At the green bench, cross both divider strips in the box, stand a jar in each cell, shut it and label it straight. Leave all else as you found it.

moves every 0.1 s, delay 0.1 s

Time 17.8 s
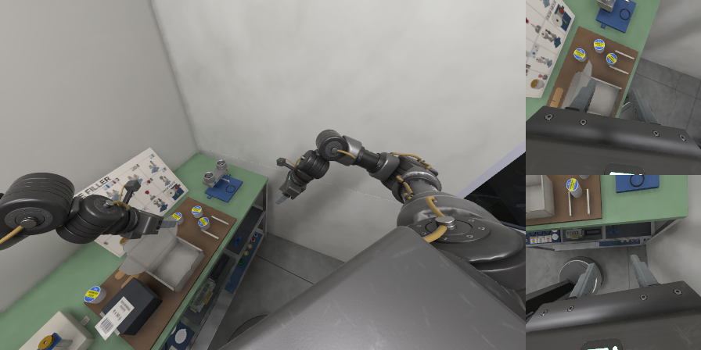C545 R515639360457589513529500596060e601588339 L420624323515587548596500471060e359568258

B533500499
B520500500
B507500502
B500500509
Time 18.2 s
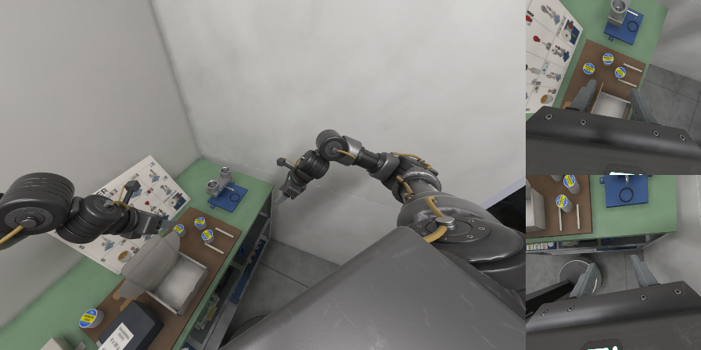C545 R515640359457589513529501596060e602588335 L420624323515587547596499471060e361568254

B499500522
R499499499 L499499498 B500500537
R496501502 B500500549
B500500559
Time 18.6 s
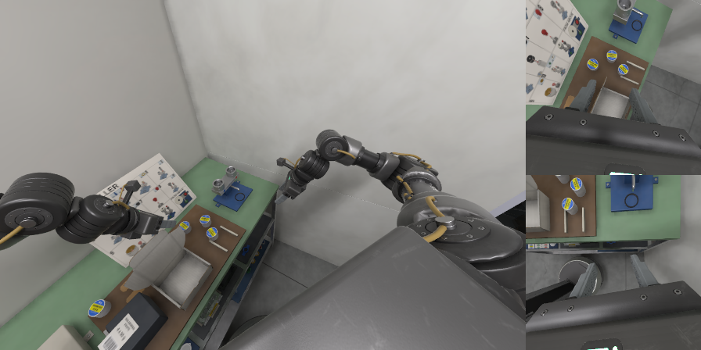C545 R514639360456589513529500596060e600588338 L419623323514587548596500471060e359568257

R497500500 L498501499 B500500568
B500500573
B500500575
L500499499 B500500576
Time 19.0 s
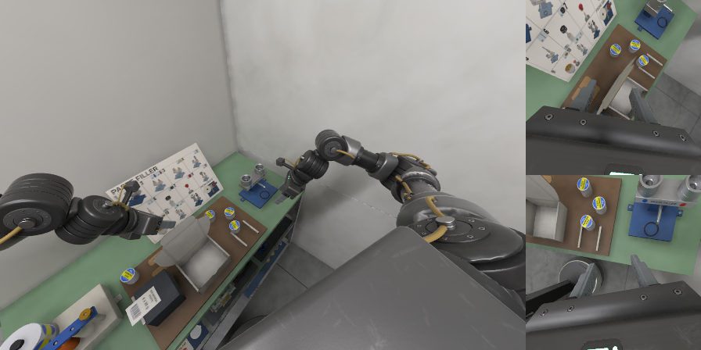C545 R514639360456589513529500596060e598588340 L419624323515587548596500471060e359568252

B500500575
B500500569
B500500562
L501499499 B500500553
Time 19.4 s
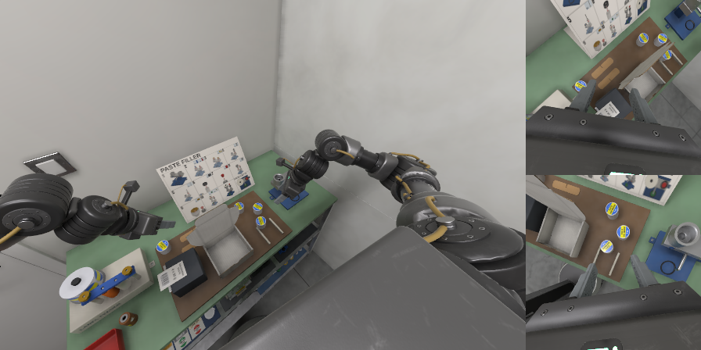C545 R514640360457589513529500596060e599588339 L419624323515587548596500471060e359568252

B499500543
R502500499 L502499500 B499500530
R502500500 B500500515
R503500501 L503500502
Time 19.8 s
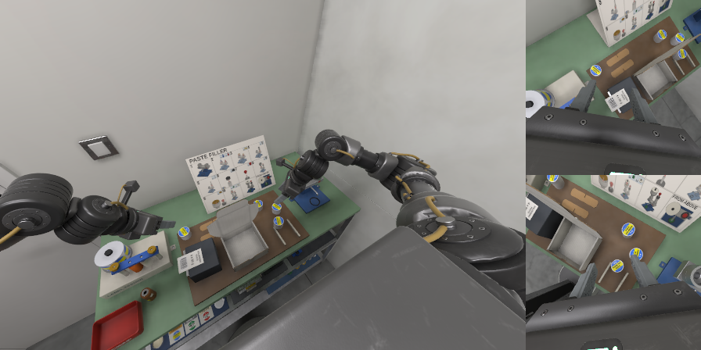C545 R514639360457589513529500596060e601588337 L419624323515587548596500471060e360568256

L502500502
hold
R500500499
hold
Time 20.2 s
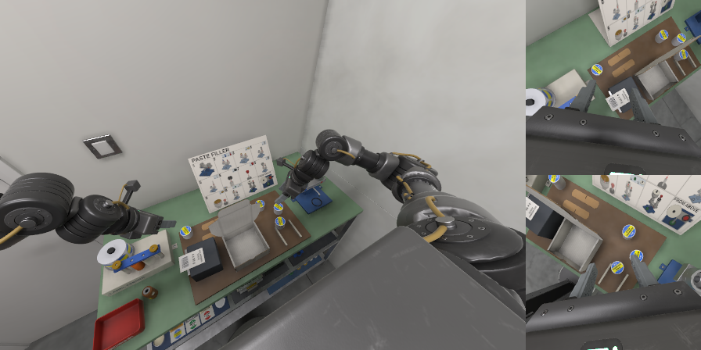C545 R514639360456589513529500596060e601588337 L419624323515587548596500471060e360568256

hold
hold
hold
hold
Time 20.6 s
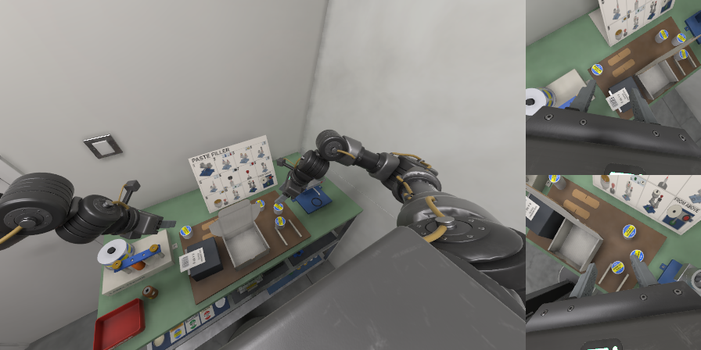C545 R514639360456589513529500596060e602588337 L420624323515587548596500471060e360568256

R500504500e500505500 L500504500e500505500
R500512499e500512500 L500512499e500512500
R500521499e500520500 L500521499e500520500
R500526500e500524499 L500526500e500525499
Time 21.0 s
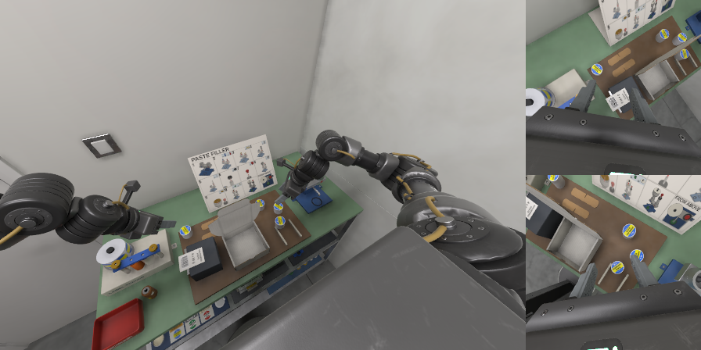C545 R514640360456589513529500596060e601588337 L420624323515587548596500471060e360568256

R500527501e500525499 L500527501e500526499
R500525500e500524499 L500525501e500525499
R500522499e500522500 L500522500e500522500
R500522499e500522500 L500522499e500522500
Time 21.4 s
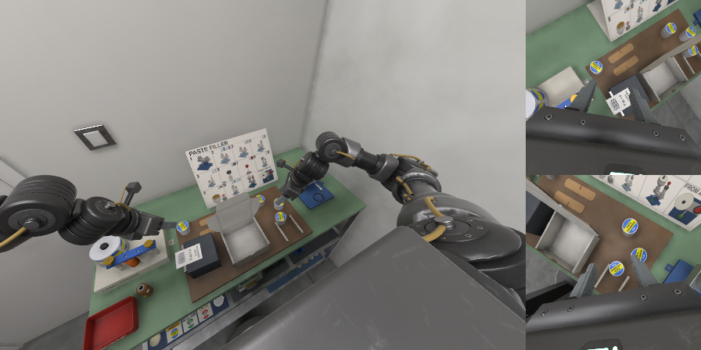C545 R514641360457589513529500596060e602589336 L420625323515587548596500471060e360569255

R500518500e500520501 L500518499e500519500
R500511500e499515502 L500511500e500513501
L500504500
R500500500
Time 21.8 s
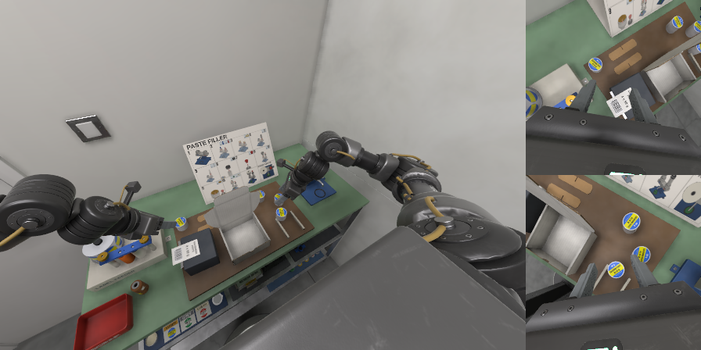C545 R514640360456589513529500596060e602588337 L420624323515587548596500471060e360568256

hold
hold
hold
R493489501497507499500e491490511 L501506504498492498500e504492508
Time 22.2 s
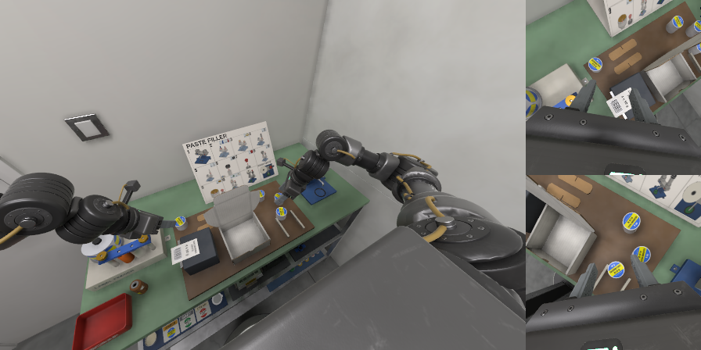C545 R514639360456589513529500596060e601588337 L420624323515587548596500471060e360568256

R487478503494513499497e482478521 L502511508496485497497e508484516
R482473505493517499500e477472525 L502512510495481496500e511480520
R482477504493518499500e475472523 L502512510495481496500e513485519
R481479504493518498500e473471522 L502512509496481496500e514487519
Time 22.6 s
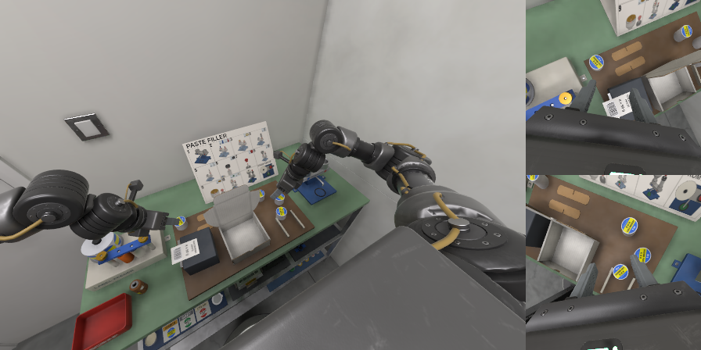C545 R510632361459590514544506590057e596581343 L420627326510588546599495488057e363562261

R481481505492519498500e472470520 L503513509496481496500e515491519
R480485505492519499500e472472517 L502512509496481496500
R479488506493518499500e473475514 L503512509496481496500e514499517
R479492505493518499497e472477513 L503512508496481496497e516501515
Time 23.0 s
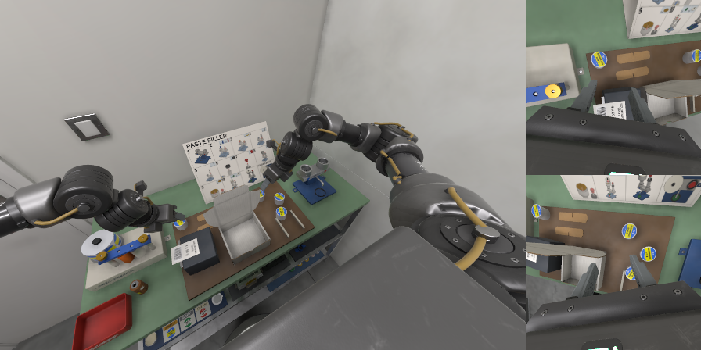C545 R502625363465593514566514574057e585569352 L421632330503591542598489516057e369559269

R479494505493518499500e471477511 L503512509497481496500e514501514
R479498505493519499500e471477509 L503512508497481496500e515496515
R478501505494519499500e471478508 L502511508497481496500e516497514
R478504505494519499500e470480506 L502510509497480495500e516501513
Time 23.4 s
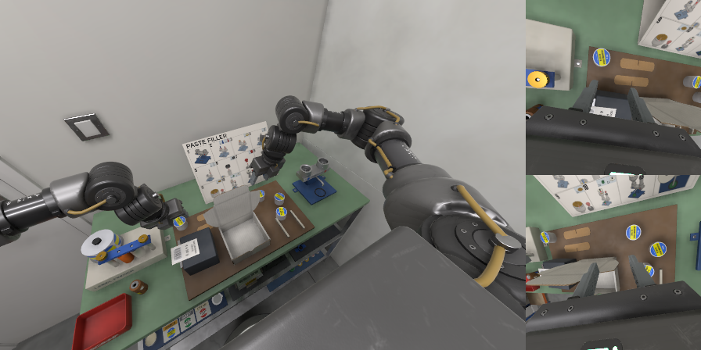C545 R492622366471595513585519549054e570557357 L423638334497593537588485545054e377558276

R478506505494518498500e469482505 L502512508497481495500
R478509505494518498500e469483504 L503512507497481496500
R477511504494519499496e468484502 L503511507497481496496e516499512
R478513503495519499500e468487501 L503511507498481495500e515496511
